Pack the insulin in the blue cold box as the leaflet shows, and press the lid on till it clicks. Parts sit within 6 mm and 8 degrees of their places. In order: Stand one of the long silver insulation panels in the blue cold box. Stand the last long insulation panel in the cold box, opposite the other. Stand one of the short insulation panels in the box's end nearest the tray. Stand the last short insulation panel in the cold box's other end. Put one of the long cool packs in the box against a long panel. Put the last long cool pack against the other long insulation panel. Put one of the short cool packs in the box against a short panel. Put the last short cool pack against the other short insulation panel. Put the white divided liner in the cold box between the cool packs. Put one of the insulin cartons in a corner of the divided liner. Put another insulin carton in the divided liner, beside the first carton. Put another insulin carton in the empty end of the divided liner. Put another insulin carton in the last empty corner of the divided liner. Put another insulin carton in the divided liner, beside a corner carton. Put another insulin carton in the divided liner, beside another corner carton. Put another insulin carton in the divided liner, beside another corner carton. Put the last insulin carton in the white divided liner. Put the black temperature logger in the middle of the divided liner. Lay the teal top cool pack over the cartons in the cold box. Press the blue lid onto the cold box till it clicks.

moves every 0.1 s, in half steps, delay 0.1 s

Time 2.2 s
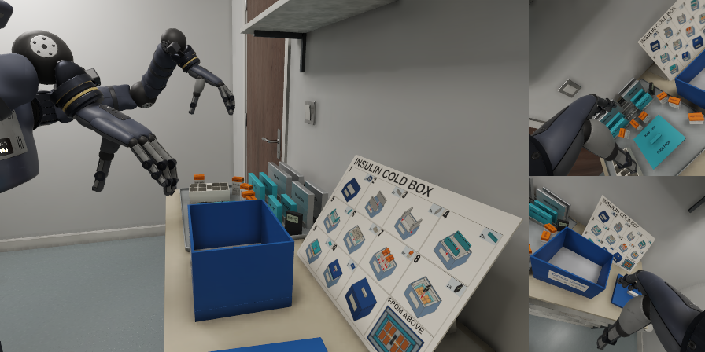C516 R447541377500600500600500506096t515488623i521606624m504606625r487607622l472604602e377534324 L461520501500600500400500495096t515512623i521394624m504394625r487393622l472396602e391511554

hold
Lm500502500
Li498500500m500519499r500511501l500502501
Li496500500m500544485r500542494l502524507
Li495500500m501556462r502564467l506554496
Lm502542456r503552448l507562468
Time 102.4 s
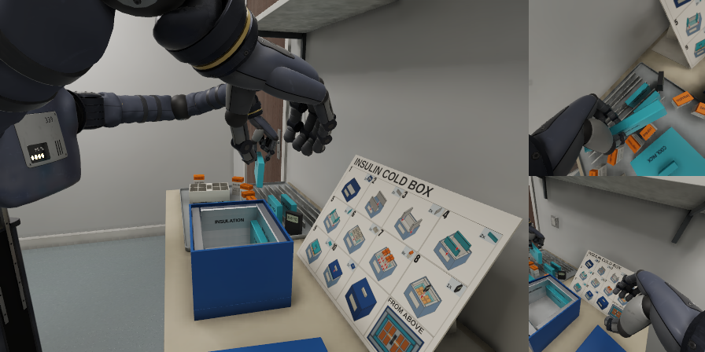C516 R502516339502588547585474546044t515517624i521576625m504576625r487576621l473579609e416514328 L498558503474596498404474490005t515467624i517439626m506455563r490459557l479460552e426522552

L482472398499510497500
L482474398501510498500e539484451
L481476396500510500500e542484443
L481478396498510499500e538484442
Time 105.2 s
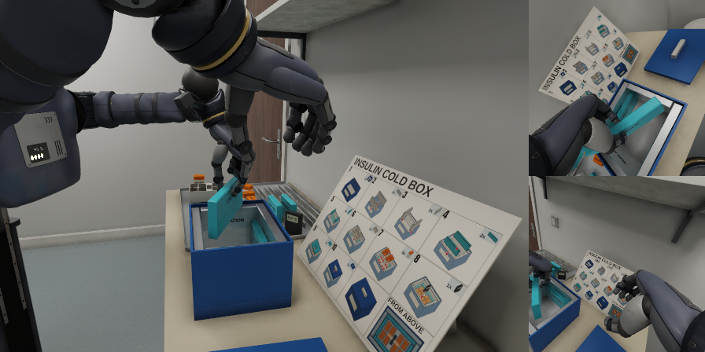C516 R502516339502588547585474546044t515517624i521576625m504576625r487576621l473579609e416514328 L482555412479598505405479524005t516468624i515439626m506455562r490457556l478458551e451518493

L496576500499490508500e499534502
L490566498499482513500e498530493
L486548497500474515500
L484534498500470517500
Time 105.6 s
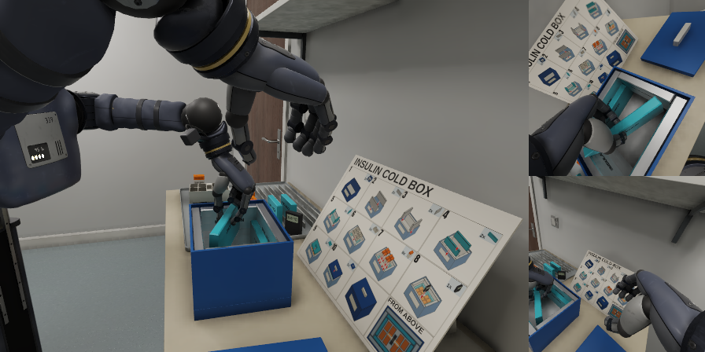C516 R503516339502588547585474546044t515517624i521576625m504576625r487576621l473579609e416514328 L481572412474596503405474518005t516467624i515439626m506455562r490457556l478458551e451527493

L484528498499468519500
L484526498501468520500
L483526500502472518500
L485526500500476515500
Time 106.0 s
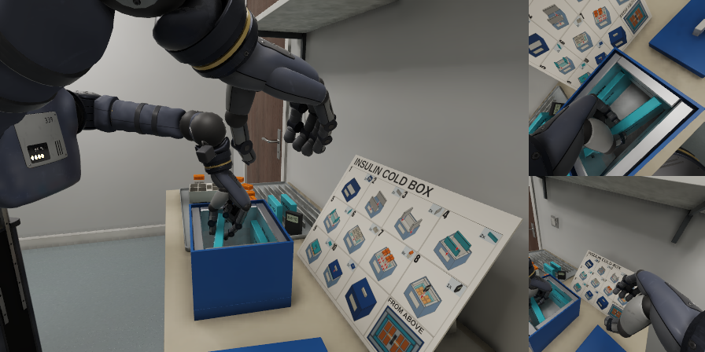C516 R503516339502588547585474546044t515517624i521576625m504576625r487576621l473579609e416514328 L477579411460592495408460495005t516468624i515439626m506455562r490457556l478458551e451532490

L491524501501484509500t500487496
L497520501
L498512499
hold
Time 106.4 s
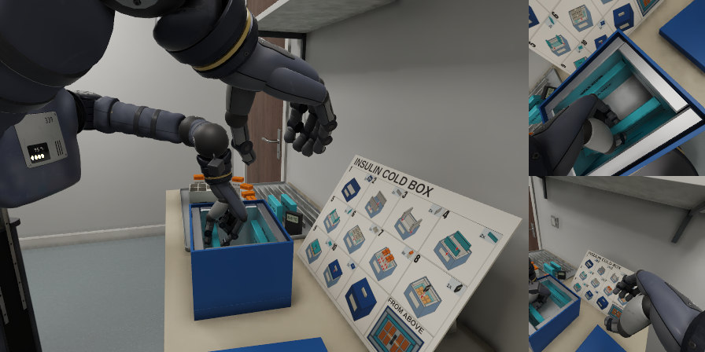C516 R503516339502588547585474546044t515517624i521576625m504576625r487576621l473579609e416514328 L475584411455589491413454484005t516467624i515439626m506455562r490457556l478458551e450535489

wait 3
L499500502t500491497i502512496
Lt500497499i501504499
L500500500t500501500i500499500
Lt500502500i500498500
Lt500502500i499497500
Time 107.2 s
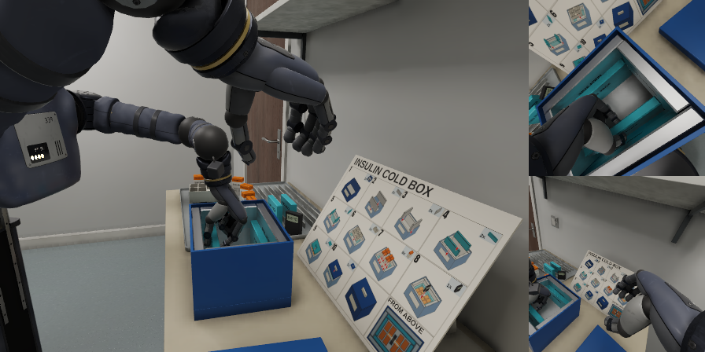C516 R502516339502588547585474546044t515517624i521576625m504576625r487576621l473579609e416514328 L475585411455589491413454484008t516469624i515437626m506455562r490457556l478458551e450536488

Lt500502500
Lt500501500
hold
L499498502499500502500
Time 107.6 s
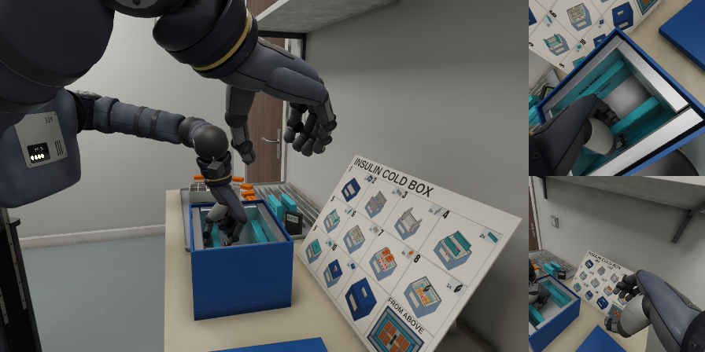C516 R502516339502588547585474546044t515517624i521576625m504576625r487576621l473579609e416514328 L475585411455589491413454484011t516471624i515435626m506455562r490457556l478458551e450536488

L502492501497500507500
L502486501496500511500t500496500i501505499m500501512r500503510l501503509
L500488500t500497500l501503508
L496494500t500493498i501510497m500501508r500501506l501502505
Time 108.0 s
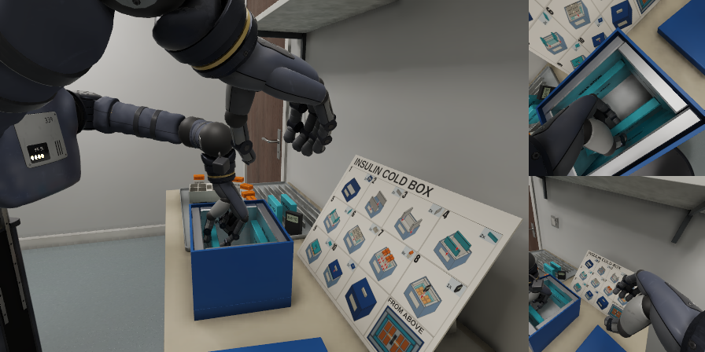C516 R502516339502588547585474546044t515517624i521576625m504576625r487576621l473579609e416514328 L475583411450586489415449485008t516469624i515436626m507457568r490460561l478460555e450536488

L496496500t501489496i502513496m500499498r500499498l500499498
L497492501t501487496i502513496m500500497r500500497l501500497
L499472502m500500497r500500497l501499498
L502450507501500498500t500493498i501507498m500500498l500500499e505468504
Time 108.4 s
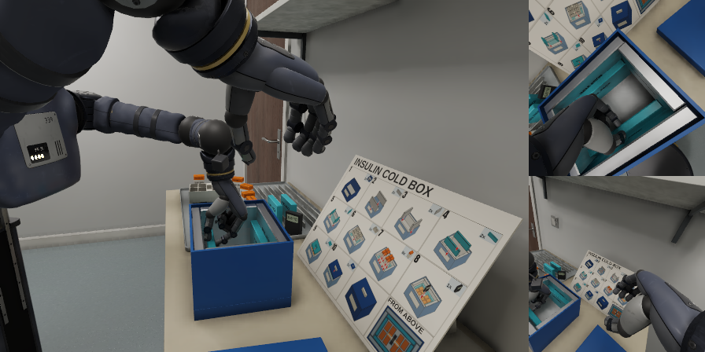C516 R502516339502588547585474546044t515517624i521576625m504576625r487576621l473579609e416514328 L474581411450586489415449485000t516462622i517446623m507456570r490460562l479460556e450535489

L507434520502498494500t499506502i499493502m500500501r500500501l500500501e506460513
L513426533504498491500t499514503i498486503m500500502r500500502e504456527
L520432549503500486500t499514502i498485502
L526444564503498482500i499490501m500500502r500500502l500500502
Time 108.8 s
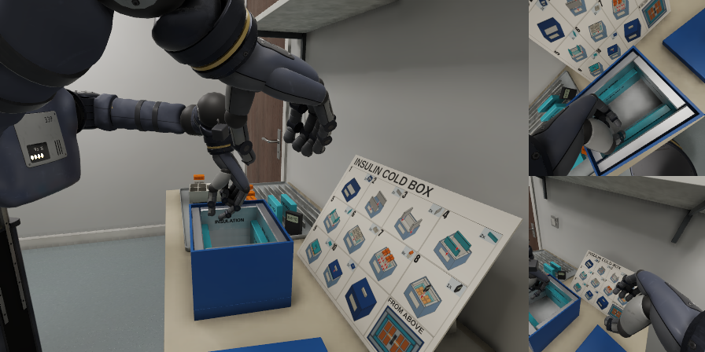C516 R502516339502588547585474546044t515517624i521576625m504576625r487576621l473579609e416514328 L477567416455589490413454483005t515468624i516438625m507456571r490460563l479460556e451527492

L534458578504498478500m499500502r500500502
L539472588506498474500m499500502r500500502l500500502
L541484593506498472500m500500502r500500502
L540494595506496472500
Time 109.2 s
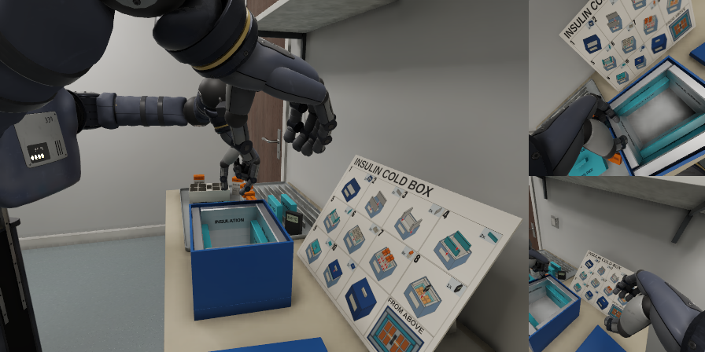C516 R502516339502588547585474546044t515517624i521576625m504576625r487576621l473579609e416514328 L485559434472596493406471481015t515474624i515432625m506456573r490460565l479460558e450522506

L542502596509496471500m500500501l500501501e478492579
L542508596509498471500
L541512598507498471500
L539518597506496472500
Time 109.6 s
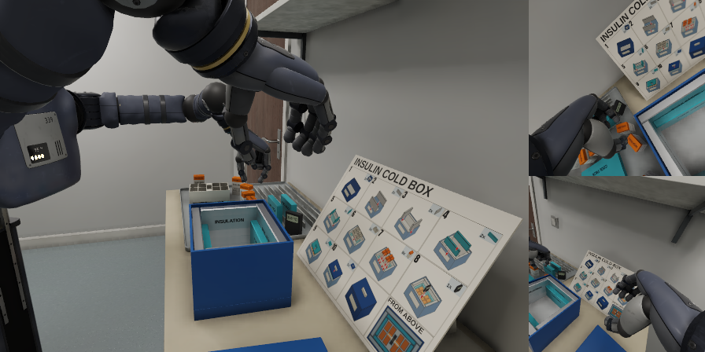C516 R502516339502588547585474546044t515517624i521576625m504576625r487576621l473579609e416514328 L495560455494600498403494477015t515475624i515432625m506457574r490460566l478461560e445521524

L540522595506496472500
L542528591509498471500e459516566
L537540586508498473500e460514557
L533550580507496477500
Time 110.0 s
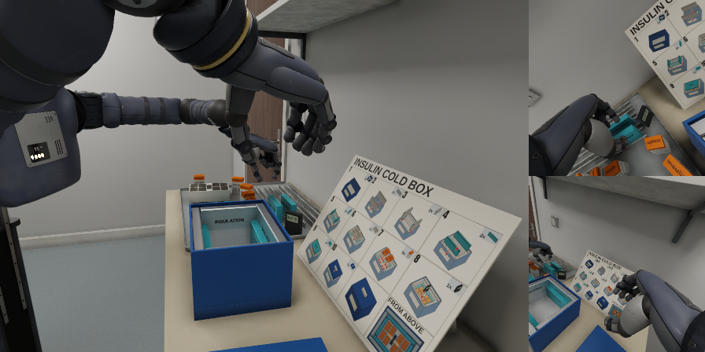C516 R502516339502588547585474546044t515517624i521576625m504576625r487576621l473579609e416514328 L505565477515599504404516476015t515475624i515431625m506457574r490460566l478461560e437525539

L526558564505498481500
L519562544503498486500
L510550523501498492500
L503532508
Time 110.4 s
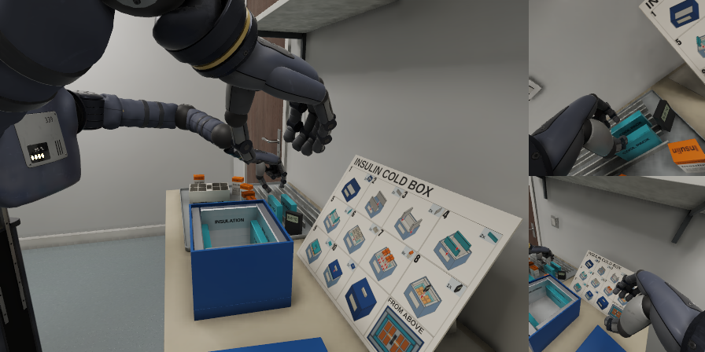C516 R502516339502588547585474546044t515517624i521576625m504576625r487576621l473579609e416514328 L511578489527596508408528475015t515475624i515431625m506457574r490460566l478461560e430530547

L500514500
hold
hold
hold
L497518501
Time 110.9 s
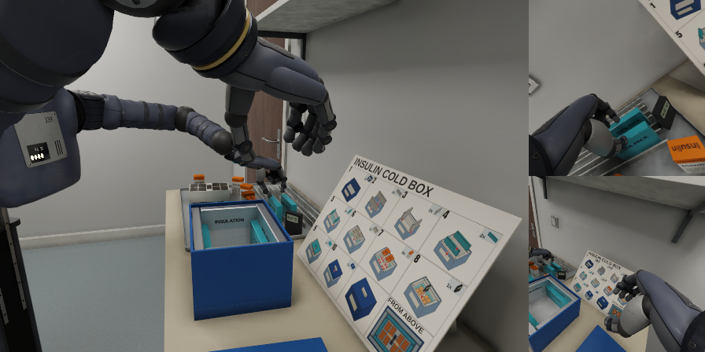C516 R502516339502588547585474546044t515517624i521576625m504576625r487576621l473579609e416514328 L511581490528596508408529474015t515475624i515431625m506457574r490460566l478461560e430532547

L494538500500502500500t500497500i500503500
L496542500t500498500i500502500
L499534502t501494499i501507499m500500498r500500498l501499498
L500520500t500501500i500501500m500500501r499500500l501500500
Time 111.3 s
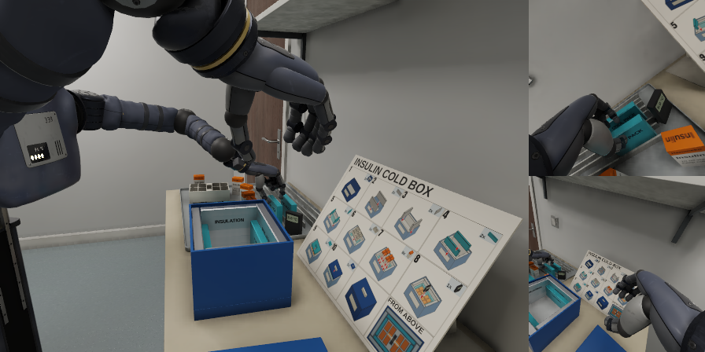C516 R502516339502588547585474546044t515517624i521576625m504576625r487576621l473579609e416514328 L510587490528596507408529475013t515473624i515433625m506457574r490460566l478461560e429535547

L498508499t500496499i500505499m500500499r500500499l500500499
Lt499501501i499499501m500500501r500500501l500500501
Lt500499500i500502499
Lt501494499i501507498m500500498r500499498l500499499
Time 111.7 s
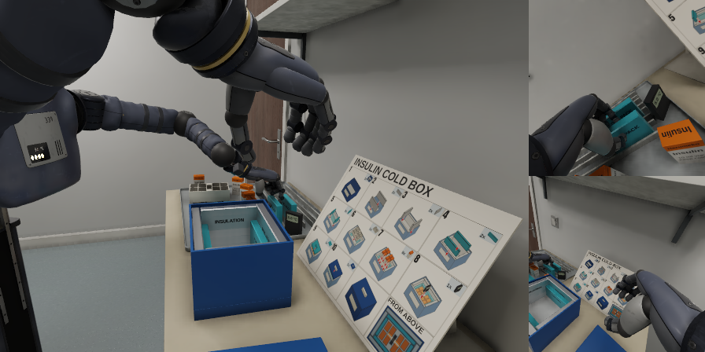C516 R502516339502588547585474546044t515517624i521576625m504576625r487576621l473579609e416514328 L510590490528596507408529475008t515470623i515437625m506457573r490460565l479461559e429537547

Lt501487497i502513496m500500497r500500497l501500497
Lt500502501i500497501m500500501r500500501l500500501
Lt500497500i500501500m500500501r500500501l500500501
Lt501492498i501506498m500500498r500499498l500500499
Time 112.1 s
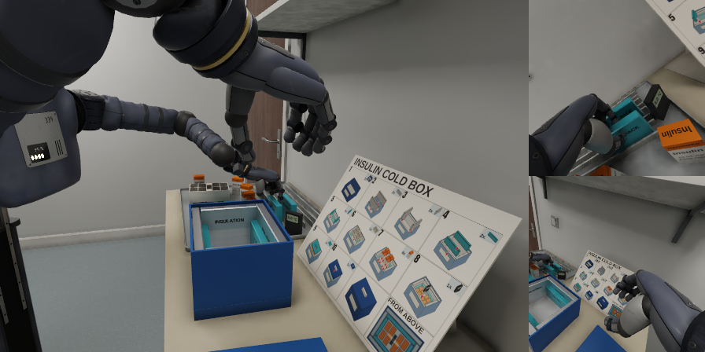C516 R502516339502588547585474546044t515517624i521576625m504576625r487576621l473579609e416514328 L510590490528596507408529475006t515469624i516439624m506457572r490460564l479461558e429537547

L500496500t501488496i501511496r500500497e502490501
L501476498m500500497r500500497l501499497
L498448493500504500500t501488497i502511497m500500497r500500497l501499498
L496422483500512500500i502511497m500500497l501499498
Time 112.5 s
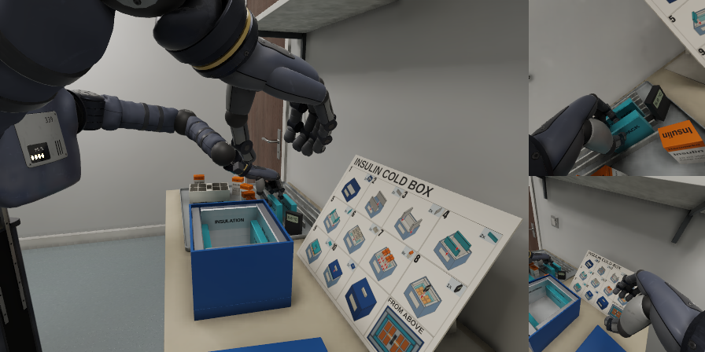C516 R503516339502588547585474546044t515517624i521576625m504576625r487576621l473579609e416514328 L510588490528596507408529475005t515468623i516439624m506457570r490460562l479460556e429535547

L492408476502520501500m500500497r500500497l500500498
L490410466500526500500m500500497l500500498e496462509
L488422454499532502500m500500497r500499497l500500498e500462504
L487434450499536502500
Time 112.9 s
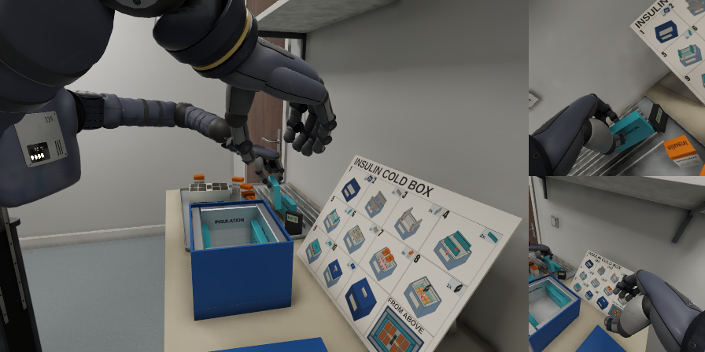C516 R502516339502588547585474546044t515517624i521576625m504576625r487576621l473579609e416514328 L509568483529596503405529491005t515468624i516439624m507456566r490459559l479460554e429526549

L486444449499538502500t501487496m500499498l500499498
L487452450499538502500m500499498r499499498
L487462450499538502500
L487466450500538500500
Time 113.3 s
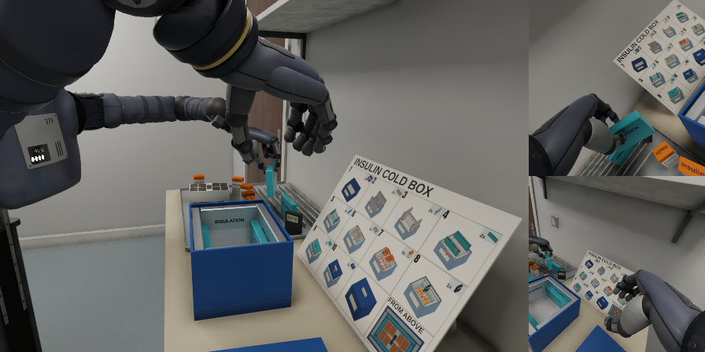C516 R503516339502588547585474546044t515517624i521576625m504576625r487576621l473579609e416514328 L506557473527596496405527516005t515468624i516439624m507456564r490458557l478459552e429522549

L487468450500536500500
L487474450499536502500
L487476450501538503500e512486485
L487476450502538501500e512484485
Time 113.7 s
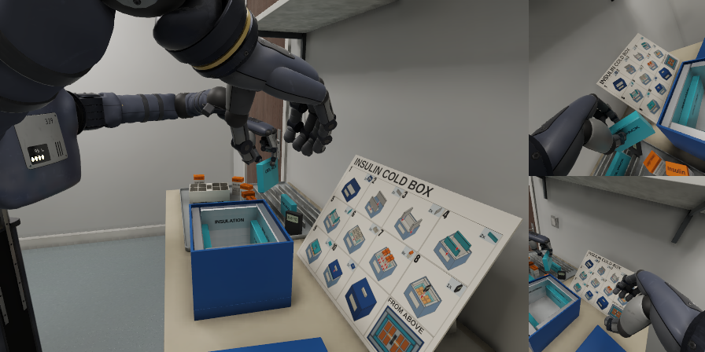C516 R503516339502588547585474546044t515517624i521576625m504576625r487576621l473579609e416514328 L503551461524596489413527542005t515468624i516439624m507455563r490458556l478459551e431520547

L486478449500536500500e514484482
L487482450499536502500e518494477
L488482448499538502500e518496475
L488484448500538500500e523500468
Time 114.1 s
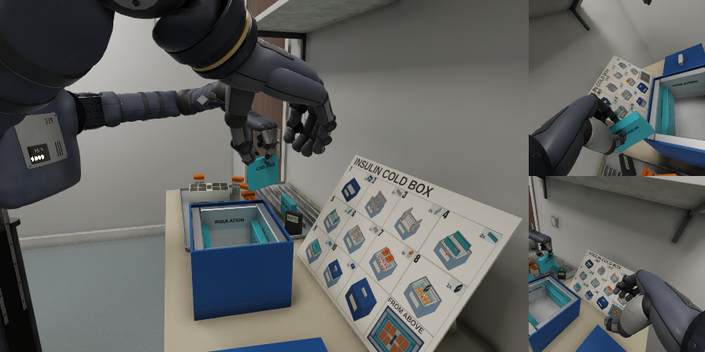C516 R502516339502588547585474546044t515517624i521576625m504576625r487576621l473579609e416514328 L500546450519597483428525565005t515468624i516439624m507455563r490458556l478459551e434517543

L487484450502538501500e521502468
L487486450502538501500
L487488450502536501500
L488486448500536500500
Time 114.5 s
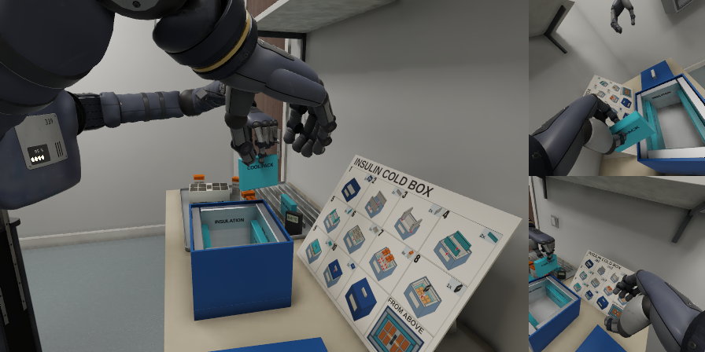C516 R502517339502588547585474546044t515517624i521576625m504576625r487576621l473579609e416514328 L497543438513597480450524583005t515468624i516439624m507455563r490458556l478459551e439517535

L488490448500538500500
L488490448500538500500
L488492448502536501500
L488492448502536501500
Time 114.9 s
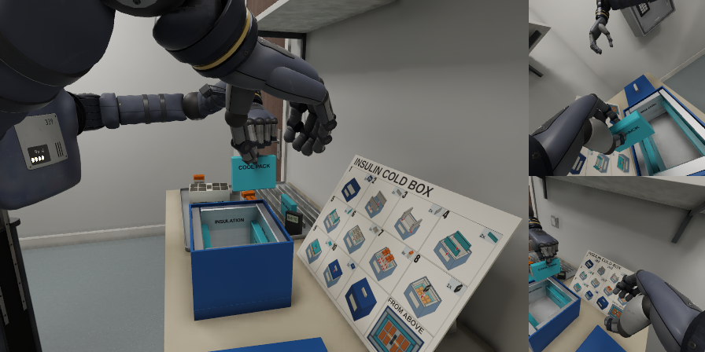C516 R502516339502588547585474546044t515517624i521576625m504576625r487576621l473579609e416514328 L495541426506597477475524594005t515468624i516439624m507455563r490458556l478459551e445519524

L486494447502538501500e521496431
L486498449501538498500
L487502450501536498500
L488510448502536501500
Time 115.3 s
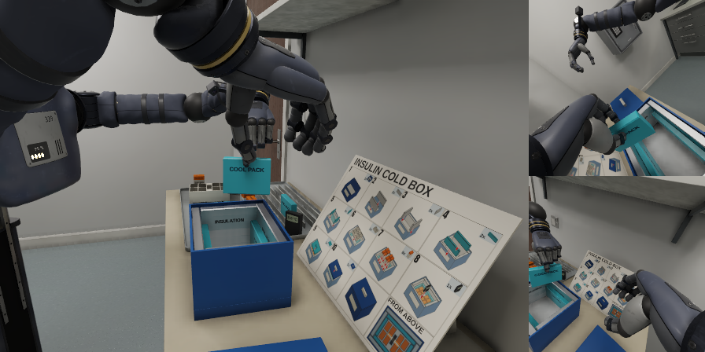C516 R503516339502588547585474546044t515517624i521576625m504576625r487576621l473579609e415513328 L492539415499597478503522597005t515468624i516439624m507455563r490458556l478459551e450519509

L488514448502536501500
L489528453501532498500
L491538462501528498500
L495536479501516498500
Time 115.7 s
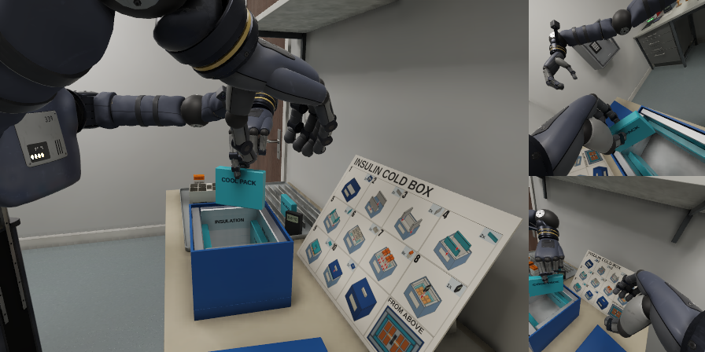C516 R503517339502588547585474546044t515517624i521576625m504576625r487576621l473579609e415514327 L489545402493598480532521592005t515468624i516439624m507455563r490458556l478459551e451522488

L497526492500506500500
L499512502
L499502502
hold
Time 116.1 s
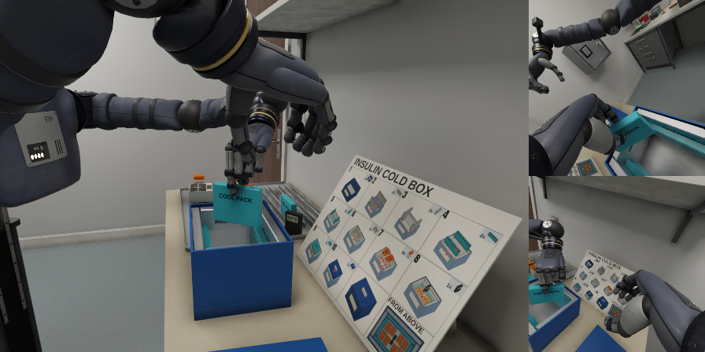C516 R503516339502588547585474546044t515517624i521576625m504576625r487576621l473579609e415514327 L488550400492598480537521591005t515468624i516439624m507455563r490458556l478459551e451523486

hold
hold
hold
hold
